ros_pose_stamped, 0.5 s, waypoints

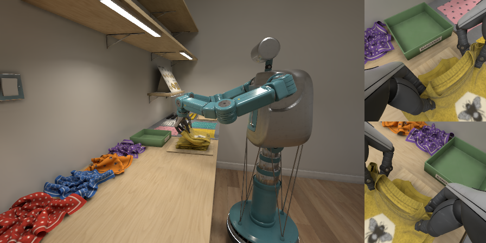R 541 -59 902, -53 30 -80, 85 17 -50, 2, tips 14 35 125, 19 52 126, 5 53 126. L 541 71 902, -53 -29 -79, -85 18 50, 2, tips 13 -35 125, 17 -52 126, 3 -52 126. Base. Camera 420 1170 1220, 13 -97 -22, -99 -14 1
right_pose: {position: {x: 0.5405, y: -0.0593, z: 0.9024}, orientation: {x: -0.641, y: -0.697, z: 0.071, w: 0.312}}
right_gripper: {position: 0.0021}
right_thumb: {thumb_x: 0.0141, thumb_y: 0.0354, thumb_z: 0.1251}
right_index: {index_x: 0.0191, index_y: 0.0516, index_z: 0.1258}
right_middle: {middle_x: 0.0045, middle_y: 0.0534, middle_z: 0.1257}
left_pose: {position: {x: 0.5409, y: 0.0714, z: 0.9018}, orientation: {x: 0.637, y: -0.702, z: -0.074, w: 0.312}}
left_gripper: {position: 0.0017}
left_thumb: {thumb_x: 0.0135, thumb_y: -0.0353, thumb_z: 0.1253}
left_index: {index_x: 0.0169, index_y: -0.0515, index_z: 0.1257}
left_middle: {middle_x: 0.0034, middle_y: -0.0525, middle_z: 0.1255}
base: {forward: 0.0000, left: 0.0000, turn_left: 0.000}

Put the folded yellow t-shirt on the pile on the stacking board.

right_pose: {position: {x: 0.5609, y: -0.0594, z: 0.8655}, orientation: {x: -0.642, y: -0.693, z: 0.079, w: 0.318}}
right_gripper: {position: 0.0000}
right_thumb: {thumb_x: 0.0173, thumb_y: 0.0594, thumb_z: 0.1157}
right_index: {index_x: 0.0195, index_y: 0.0342, index_z: 0.1182}
right_middle: {middle_x: 0.0050, middle_y: 0.0453, middle_z: 0.1211}
left_pose: {position: {x: 0.5611, y: 0.0712, z: 0.8662}, orientation: {x: 0.638, y: -0.696, z: -0.081, w: 0.319}}
left_gripper: {position: 0.0000}
left_thumb: {thumb_x: 0.0174, thumb_y: -0.0591, thumb_z: 0.1164}
left_index: {index_x: 0.0197, index_y: -0.0353, index_z: 0.1193}
left_middle: {middle_x: 0.0043, middle_y: -0.0450, middle_z: 0.1218}
